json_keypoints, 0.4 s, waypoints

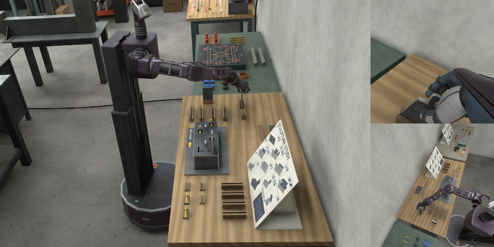R 593 150 117, -8 36 -93, 98 21 -1, 21, tips 13 23 105, 20 57 105, 5 56 105, -8 34 55, -18 33 50. Base. Camera 825 -1854 1246, -24 79 -56, 97 24 -7
{"arm": {"points": [603.2, 106.6, 228.7, 573.4, 145.4, 117.2, 613.3, 153.8, 117.0], "thumb": [12.6, 22.9, 104.9], "index": [20.2, 56.5, 105.4], "middle": [5.3, 56.0, 105.1], "ring": [-8.3, 33.7, 55.4], "little": [-18.1, 33.0, 50.1]}, "base": [0.0, 0.0, 0.000]}

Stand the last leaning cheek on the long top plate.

{"arm": {"points": [603.4, 106.5, 224.6, 577.7, 146.0, 113.0, 609.9, 152.8, 112.9], "thumb": [12.6, 28.9, 104.9], "index": [20.2, 50.5, 105.4], "middle": [5.3, 51.0, 105.1], "little": [-17.9, 33.1, 50.1]}, "base": [-0.1, -0.3, 0.000]}
